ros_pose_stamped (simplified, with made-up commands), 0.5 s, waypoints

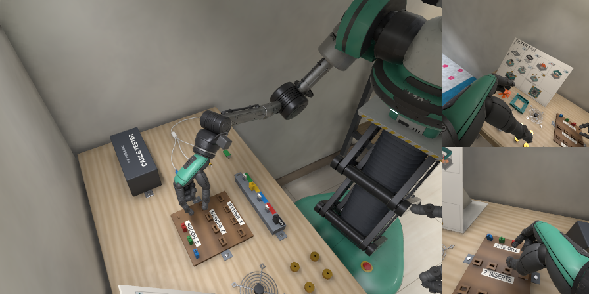R 643 -204 69, 14 51 -85, 96 -27 0, 11, tips 15 29 124, 16 65 125, 6 44 74, -10 40 66, -22 39 59. L 471 193 283, 45 -66 -60, -81 -59 4, 96, tips 15 12 123, 21 -106 124, 4 -106 125, -13 -107 122, -28 -104 102. Base. Camera 847 171 737, -42 -55 -73, -78 63 -2
right_pose: {position: {x: 0.6430, y: -0.2036, z: 0.0689}, orientation: {x: -0.767, y: -0.581, z: -0.218, w: 0.167}}
right_gripper: {position: 0.0106}
right_thumb: {thumb_x: 0.0154, thumb_y: 0.0290, thumb_z: 0.1244}
right_index: {index_x: 0.0156, index_y: 0.0655, index_z: 0.1253}
right_middle: {middle_x: 0.0062, middle_y: 0.0438, middle_z: 0.0743}
right_ring: {ring_x: -0.0100, ring_y: 0.0399, ring_z: 0.0660}
right_little: {little_x: -0.0216, little_y: 0.0394, little_z: 0.0593}
left_pose: {position: {x: 0.4710, y: 0.1932, z: 0.2834}, orientation: {x: 0.801, y: -0.397, z: 0.390, w: 0.221}}
left_gripper: {position: 0.0960}
left_thumb: {thumb_x: 0.0150, thumb_y: 0.0120, thumb_z: 0.1231}
left_index: {index_x: 0.0211, index_y: -0.1056, index_z: 0.1242}
left_middle: {middle_x: 0.0040, middle_y: -0.1062, middle_z: 0.1253}
left_ring: {ring_x: -0.0126, ring_y: -0.1069, ring_z: 0.1215}
left_little: {little_x: -0.0281, little_y: -0.1044, little_z: 0.1022}
base: {forward: 0.0000, left: 0.0000, turn_left: 0.000}

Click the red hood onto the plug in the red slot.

right_pose: {position: {x: 0.6897, y: -0.2089, z: 0.0355}, orientation: {x: -0.768, y: -0.579, z: -0.219, w: 0.165}}
right_gripper: {position: 0.0105}
right_thumb: {thumb_x: 0.0157, thumb_y: 0.0289, thumb_z: 0.1236}
right_index: {index_x: 0.0157, index_y: 0.0652, index_z: 0.1247}
right_middle: {middle_x: 0.0061, middle_y: 0.0439, middle_z: 0.0745}
right_ring: {ring_x: -0.0100, ring_y: 0.0398, ring_z: 0.0660}
right_little: {little_x: -0.0213, little_y: 0.0394, little_z: 0.0591}
left_pose: {position: {x: 0.4707, y: 0.1933, z: 0.2833}, orientation: {x: 0.800, y: -0.398, z: 0.390, w: 0.221}}
base: {forward: 0.0001, left: -0.0001, turn_left: 0.000}
